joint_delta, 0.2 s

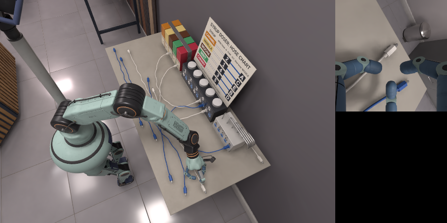R joints 32 49 90 110 -35 0, 466 -460 57, -1 -66 -75, -88 -36 32, 32, tips 0 -24 133, 20 12 133, -20 12 133. Torso joints 318. Base. Camera 246 -564 1086, 20 45 -87, 91 -40 -1

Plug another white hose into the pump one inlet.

R503505494499502499499t500501501i500500500m500500500
